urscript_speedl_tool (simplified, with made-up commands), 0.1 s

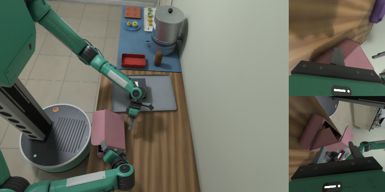R -85 860 258, -39 59 70, -67 -71 23, 72. L 11 984 412, -16 67 -72, -14 -74 -66, 0. Base. Camera 1043, 8 84 54, 100 -9 0

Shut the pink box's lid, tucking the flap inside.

right: speedl(in_tool([-0.039, 0.108, 0.039, 0.53, 0.69, -0.63]), a=5)
right: rq_move(4)
left: speedl(in_tool([0.010, 0.001, 0.020, 0.00, 0.00, 0.00]), a=5)
left: rq_move(255)
set_base([0.000, 0.000, 0.00])
